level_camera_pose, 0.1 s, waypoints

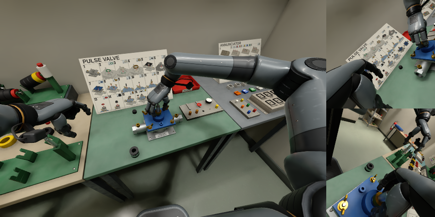R -21 401 386, 1 100 5, -84 3 -54, 42, tips 17 18 123, 26 76 125, 6 76 125, -13 40 66. L -290 316 250, 3 98 19, -10 20 -98, 46, tips 17 -4 124, 27 -89 125, 6 -44 75, -13 -40 66. Base. Head -8 45. Camera 535, 0 71 71, 100 0 0
R495600346501600505416503446042t500500500i500500500m500500500r500500500 L427579312503598519490520402046t500500500i500500500m500500500r500500500 B500500500 E500500

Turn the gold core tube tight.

R494600346500600505415503447020t500511500i499487500m500487500 L427579313503598519490520402046 E496500
